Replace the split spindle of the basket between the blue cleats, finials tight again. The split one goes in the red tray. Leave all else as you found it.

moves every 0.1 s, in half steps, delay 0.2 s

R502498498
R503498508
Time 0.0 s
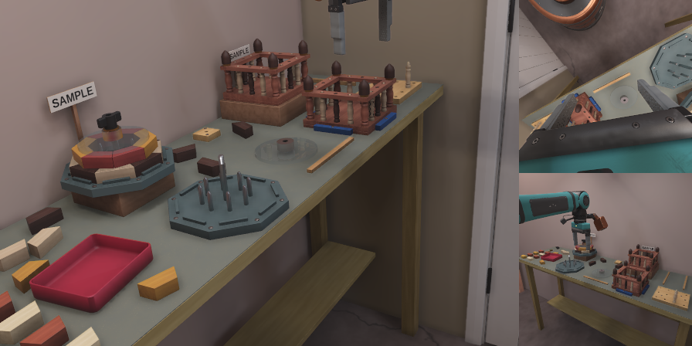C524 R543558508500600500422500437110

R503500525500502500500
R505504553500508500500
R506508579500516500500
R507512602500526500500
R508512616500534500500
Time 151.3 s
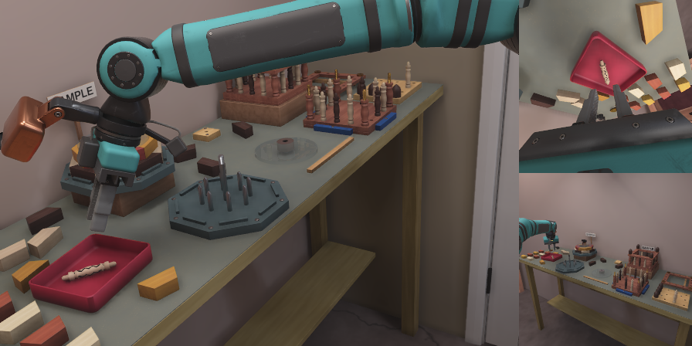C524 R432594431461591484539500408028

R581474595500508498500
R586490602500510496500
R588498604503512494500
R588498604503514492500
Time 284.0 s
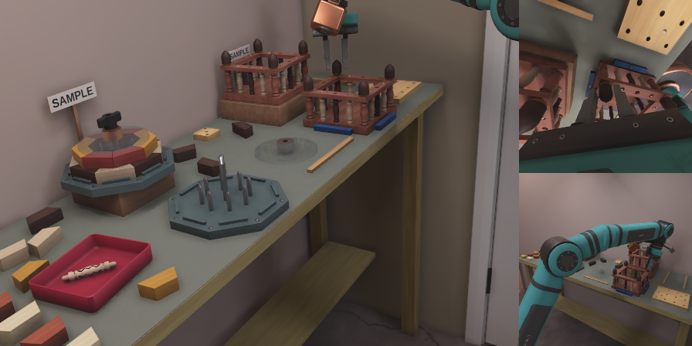C524 R541591602498597476600500493030

R500498496502548500500
R500498498502592500500
R500498498500626500500
R500498498500638502500
R500498498500640502500
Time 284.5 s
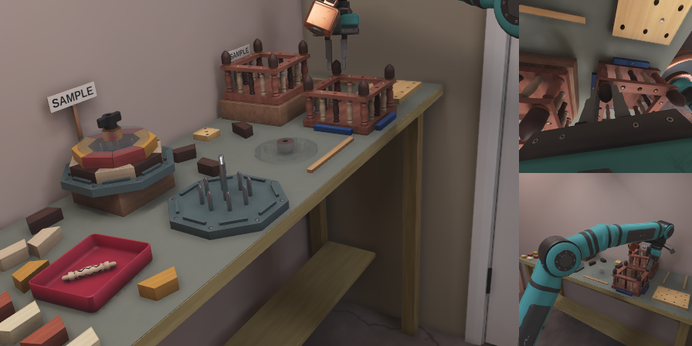C524 R541591602493597477595500470022

R500498498502638500500
R500498498500636500500
R500498498500632500500
R500498498500630500500
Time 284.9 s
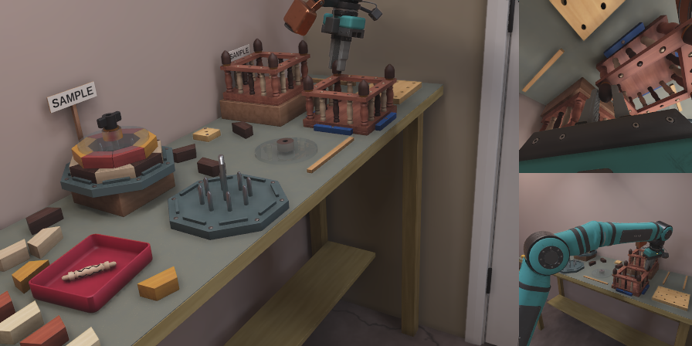C524 R541591602478597490542500409022

R500498498502626500500
R500498498502622500500
R502498498502620500500
R502498498502618500500
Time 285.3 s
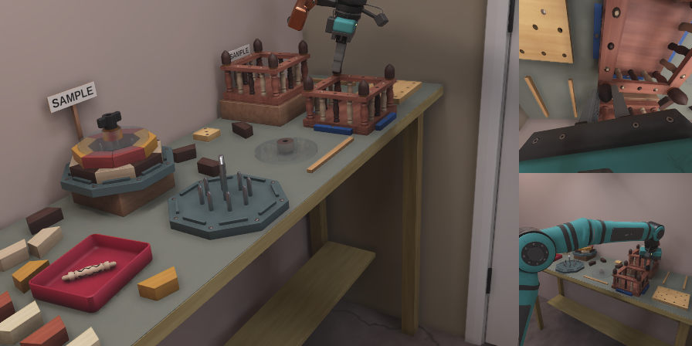C524 R541591602478597508465500406022

R502498498502618500500
R500498498500618500500
R500498498500620500500
R500498498500622500500
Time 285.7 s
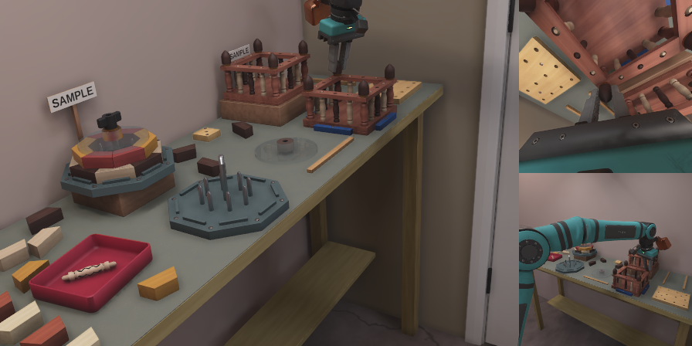C524 R541591603488597521412500452022

R502498498500626500500
R500498496500628500500
R500498496500632500500
R500498496500634500500
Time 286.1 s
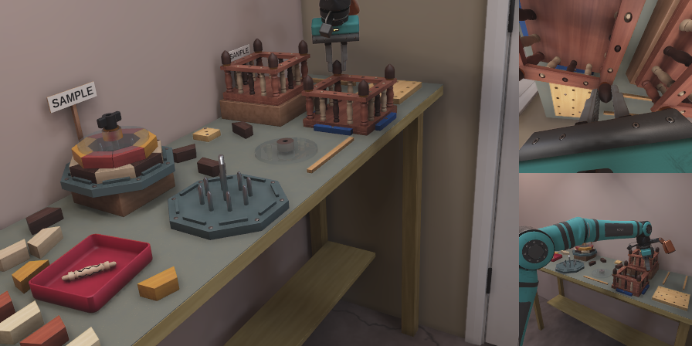C524 R541591603505597523403500523022

R502498496500638500500
R502498496500640500500
R502498496500640500500
R500498496498630500500
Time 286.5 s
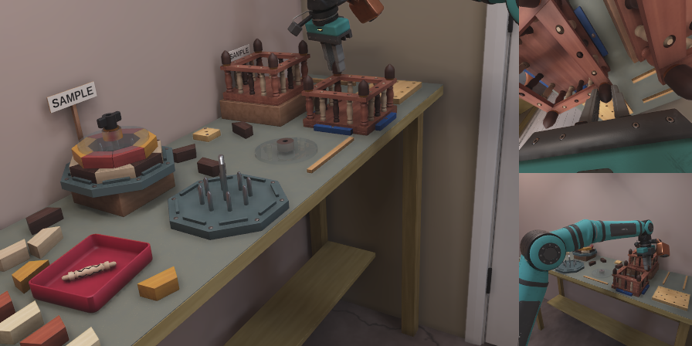C524 R541591602520597512449500586022

R500498496498588498500
hold
R500496498500512500500
hold
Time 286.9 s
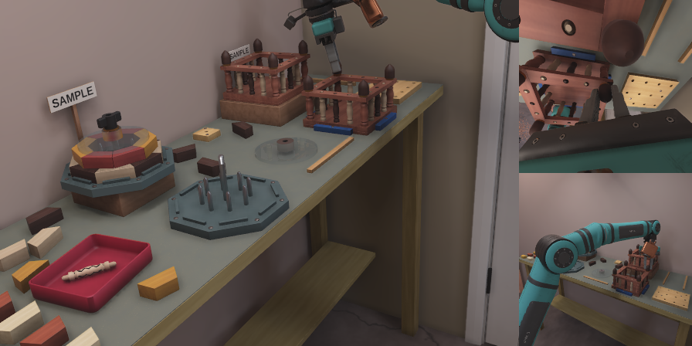C524 R541591602523597494523500597022

hold
hold
R500496498500452500510
R500496498500404500508
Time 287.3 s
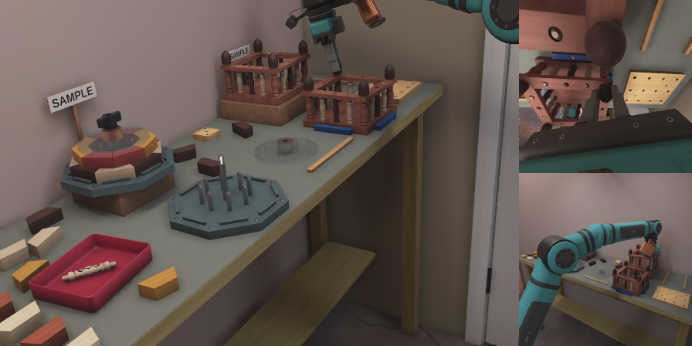C524 R541591602523597493529500596022

R500496498500368500500
R502496498500360500500
R502498500502360500500
R500498500502362500500
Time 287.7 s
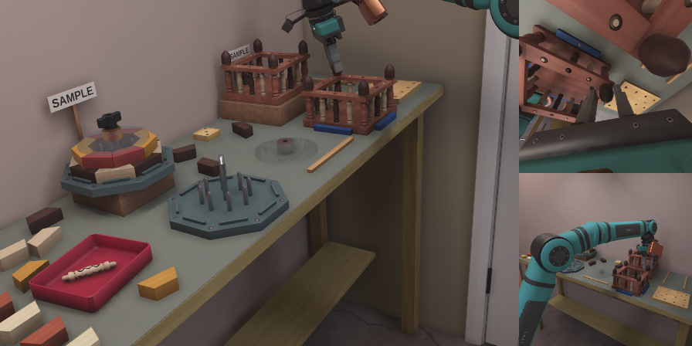C524 R541591602524597505475501597030

R500498500502364502500
R500498500502368502500
R500496500502370502500
R500496500502376500500
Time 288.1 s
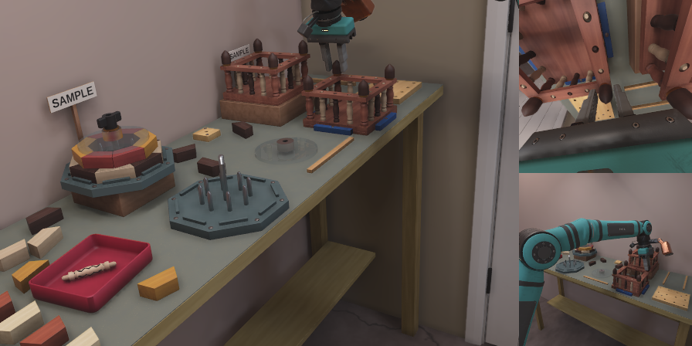C524 R541591602512597520412501547030

R500496500502378500500
R500498500502382502500
R500498498500382502500
R502498498500382502500
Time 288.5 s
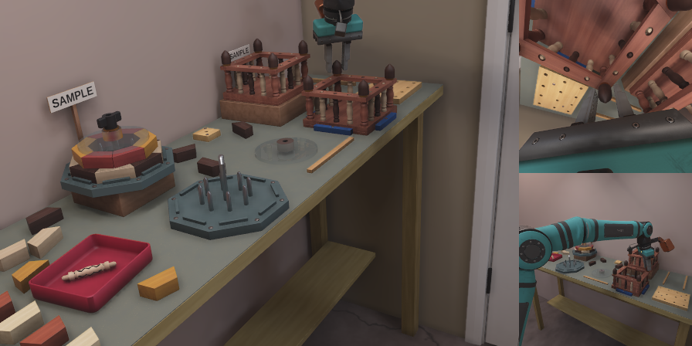C524 R541591602495597523404501474030

R500496498500382502500
R500496498500382502500
R500496498500380502500
R500498496500376500500
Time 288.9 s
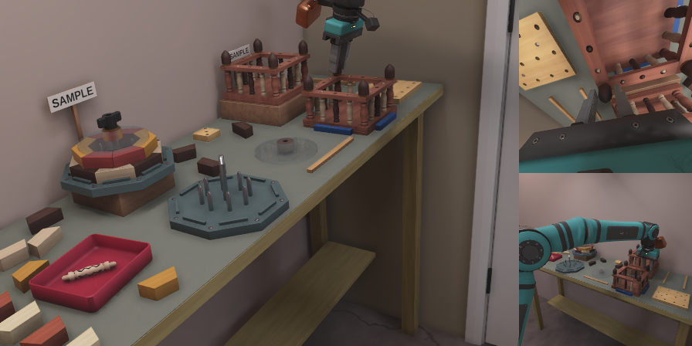C524 R541591602480597513444500417030

R500498496500372500500
R500498496500368500500
R500498498498366500500
R502498496498364500500
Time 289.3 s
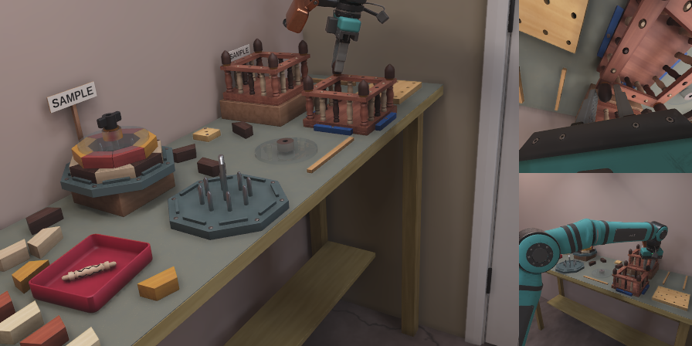C524 R541591602477597497516501401030

R502498496498362500500
R502498496498360500500
R502496498498370498500
R500498498498410498500
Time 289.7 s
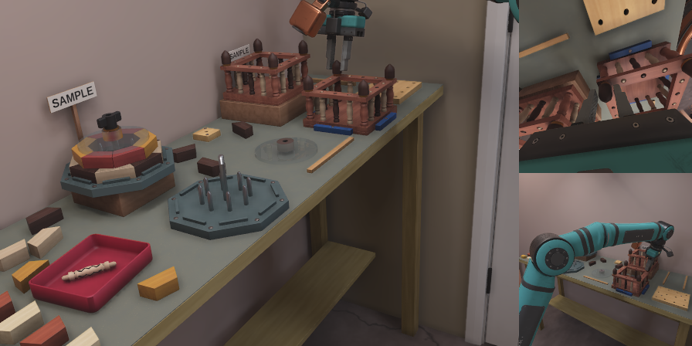C524 R541591602486597481584501445030

hold
hold
hold
hold
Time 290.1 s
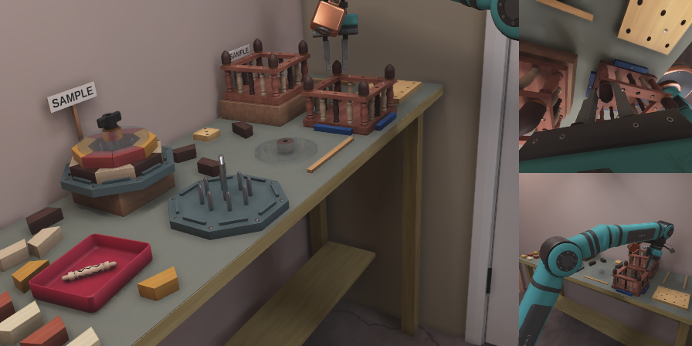C524 R541591602498597476600500493030

hold
R500498498500508500470
R500498498500546500500
R500498498502592500500
R500498498502626500500
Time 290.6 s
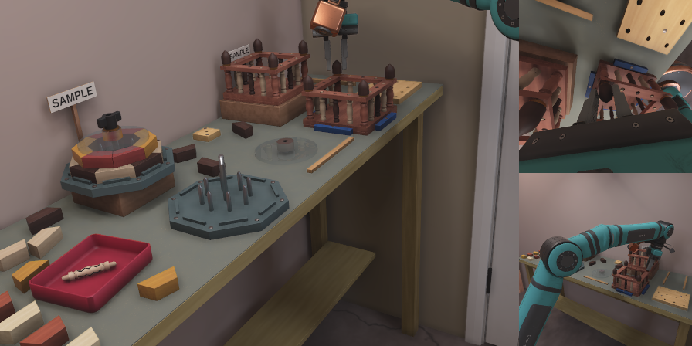C524 R541591602498597476600500491023

R500498498500640500500
R500498498500640500500
R500498498500638502500
R500498498502634500500
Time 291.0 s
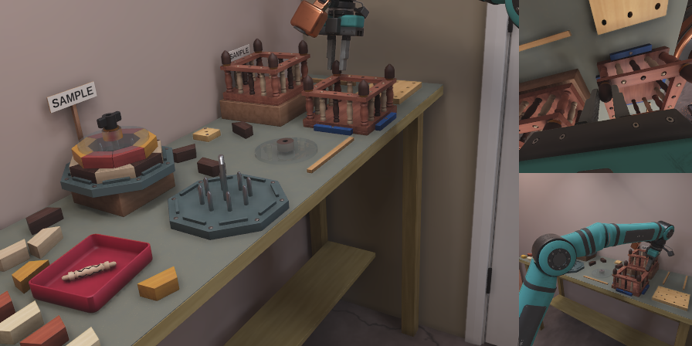C524 R541591602485597482575500434023

R500498498502632500500
R502498498502630500500
R502498498500626502500
R502498498500622502500
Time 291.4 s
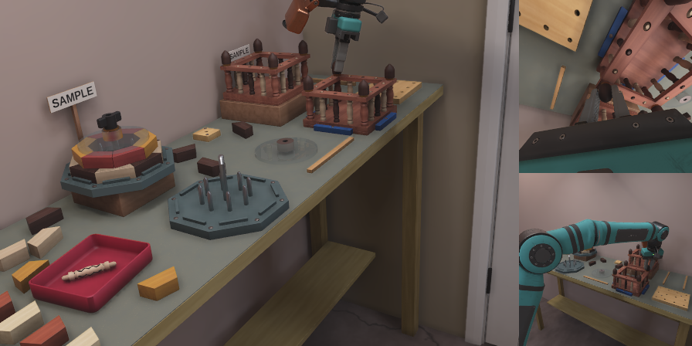C524 R541591602476597499503500400023

R500498498500618500500
R500498498500618500500
R500498498500618498500
R500498498500620500500
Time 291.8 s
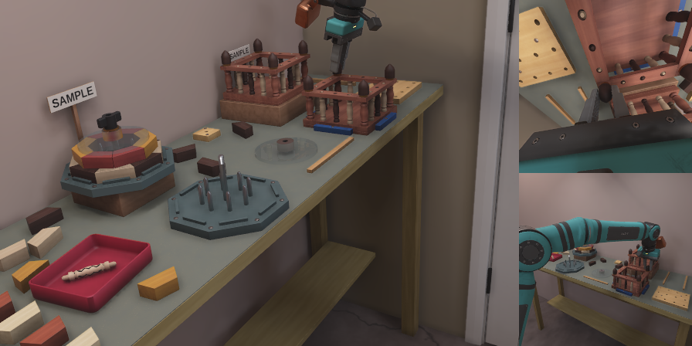C524 R541591603481597515435499424022

R500498496500620500500
R500498496502622500500
R502498498500624498500
R502498498500628498500
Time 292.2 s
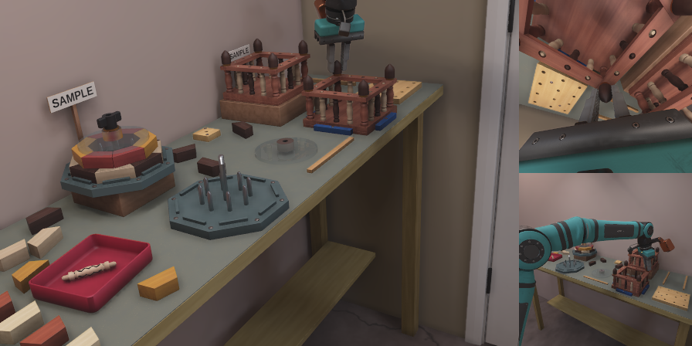C524 R541591603496597523401499486022

R502498498500632500500
R502498496500634500500
R502498496500638500500
R502498496500640500500
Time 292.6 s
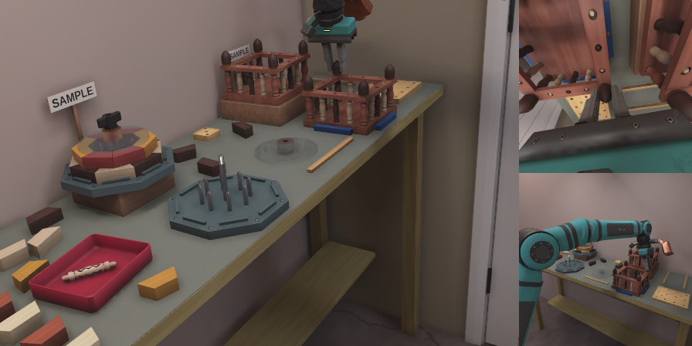C524 R541591602514597519419500559022

R502498496500640500500
R502498496498630500500
R502498496498588500500
R502498498498544500500
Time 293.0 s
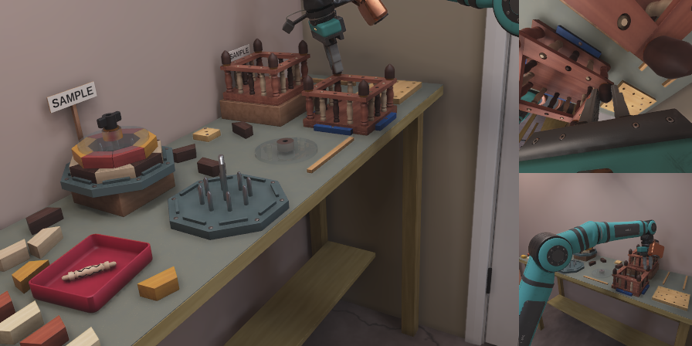C524 R541591602524597503490499599022

hold
hold
hold
R502498498500452500510
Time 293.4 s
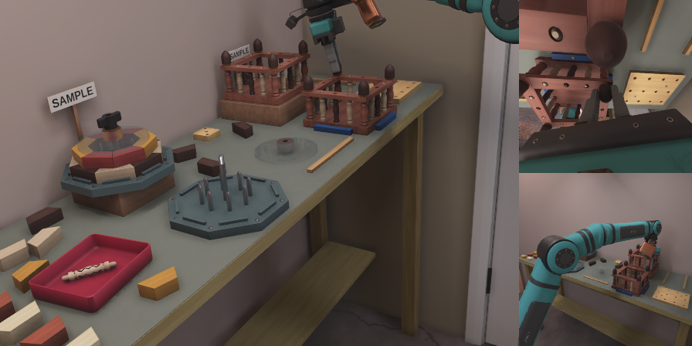C524 R541591602523597493529500596022

R502498498500404500508
R500496498500368500500
R500494498502358500500
R500496500502358500500
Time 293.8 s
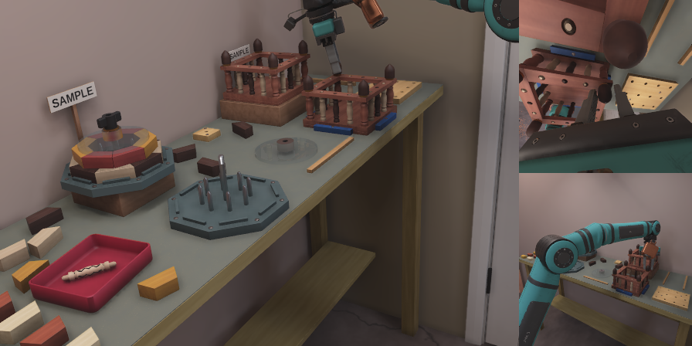C524 R542592602524597498506500600030

R500496500502360500500
R500496500502364500500
R500498500502368500500
R500496498502370500500
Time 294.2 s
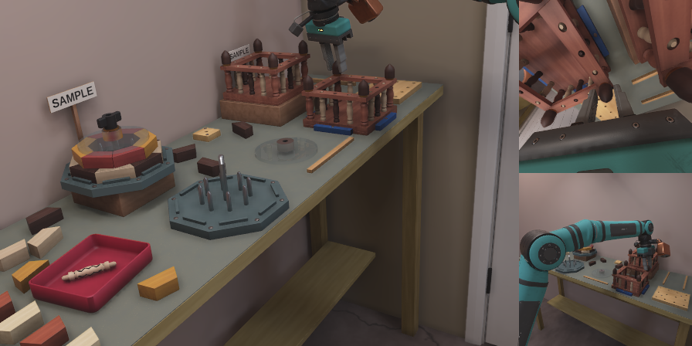C524 R542591602517597516430501571030

R500496498502374502500
R500496498502378502500
R498496500502380502500
R498498498502382502500
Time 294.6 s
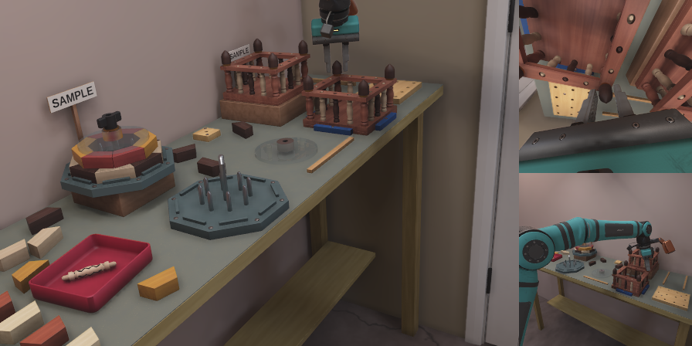C524 R541592602501597523400501501030

R500498500502382502500
R500498498500382502500
R502496498500382502500
R500498498500380502500
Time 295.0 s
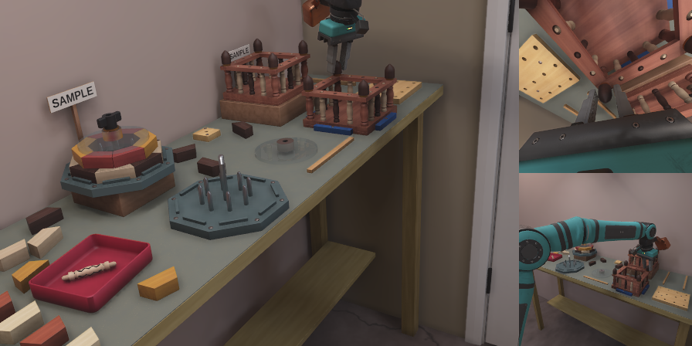C524 R541592602485597518424500435030

R500496496500376500500
R500498496500372500500
R500496496500368500500
R500498498498366500500
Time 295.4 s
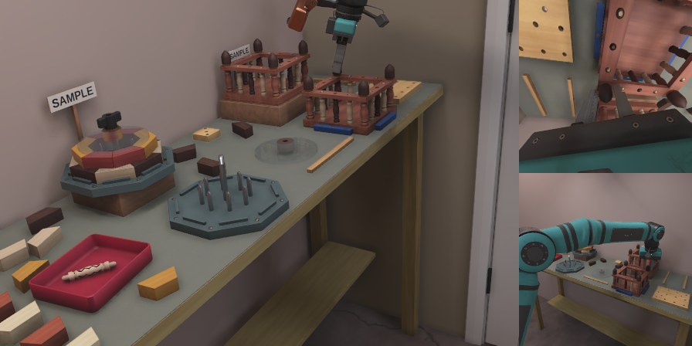C524 R541592602476597503487500401030

R500498496498364500500
R502498496498362500500
R502498496498360500500
R502496496500370498500
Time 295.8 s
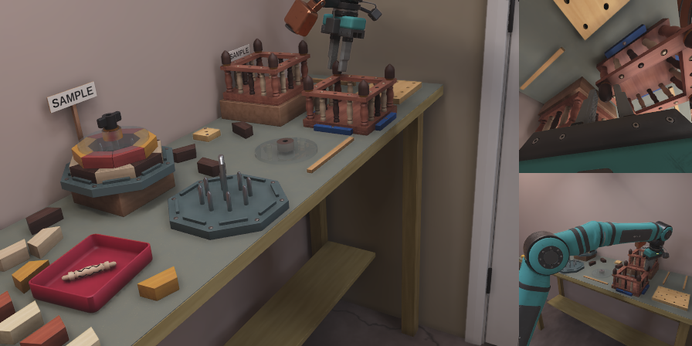C524 R541591602481597486563501422030

R500498498498410498500
hold
hold
hold
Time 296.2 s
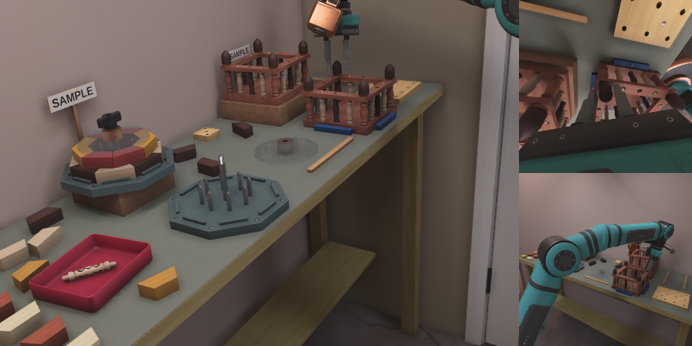C524 R541591602496597477599501487030

hold
hold
R500498498502508500470
R500498498502546500500
R500496498502592500500
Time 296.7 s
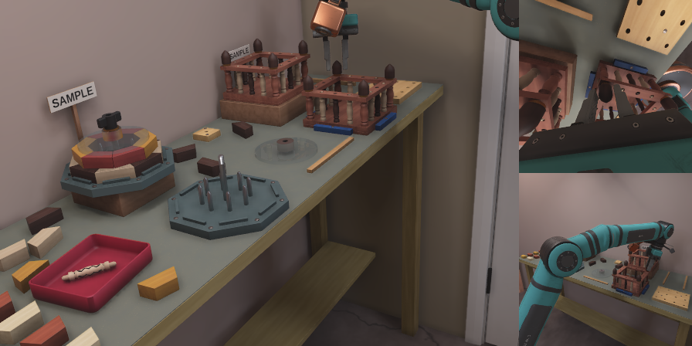C524 R541591602498597475600500492030

R500496498500626500500
R500496498500640500500
R500496498500640502500
R500496498500638502500
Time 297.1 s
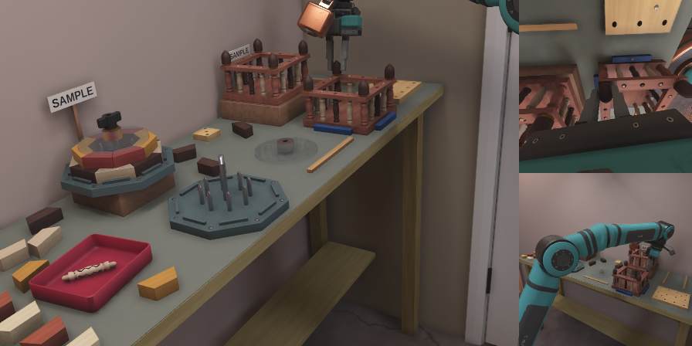C524 R541592602489597479587500451023

R500496498500636502500
R500496498502632500500
R500496498502630500500
R500496498502624500500
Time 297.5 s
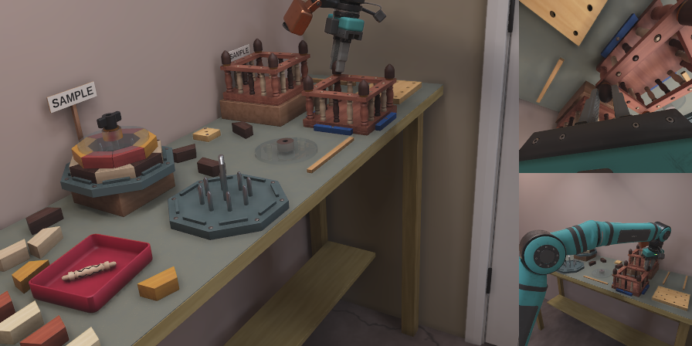C524 R541592602477597494523500403023

R500496498502622500500
R502496498500620500500
R502496498500620500500
R500496498502618500500
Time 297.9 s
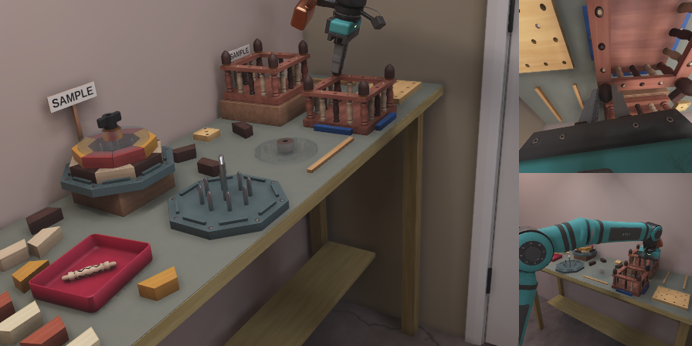C524 R541592602479597512449500414023

R500496498502618500500
R500496498502620500500
R500496498500624500500
R502498498500626500500
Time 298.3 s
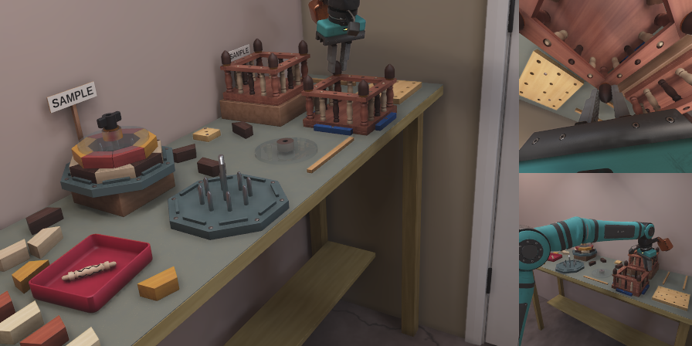C524 R541592602492597523405500468022

R502498498500630500500
R502498498500634500500
R502498498500620500500
R502498498500578500500
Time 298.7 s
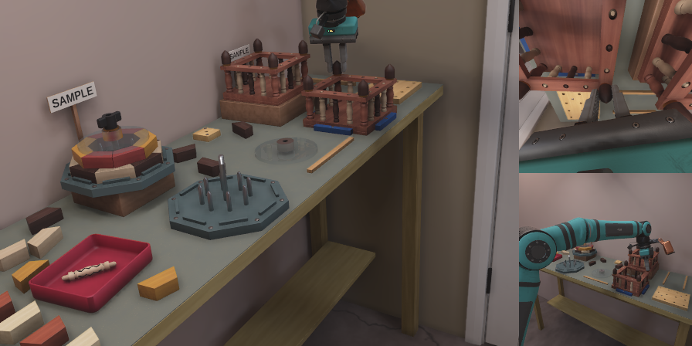C524 R541592602510597522408500540023

R500498498500536500500
hold
hold
hold
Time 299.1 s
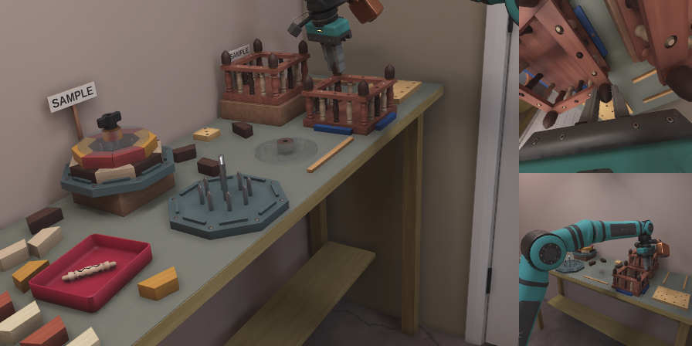C524 R542592602520597514442500581022

R500500496500550500500
R500502496500596500500
R502502496500634500500
R502502496500638500500
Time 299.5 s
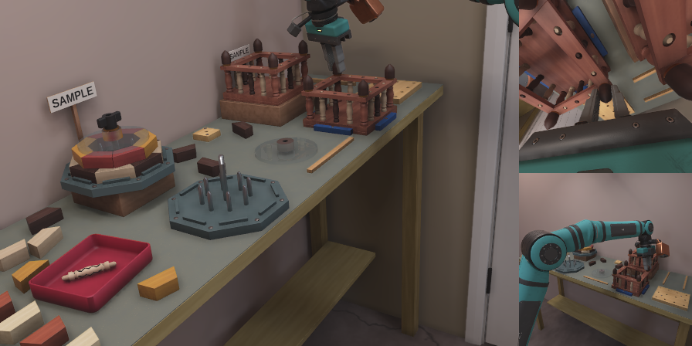C524 R541592602520597513446500584022

R502500496500604500500
R502500496498558500500
hold
hold
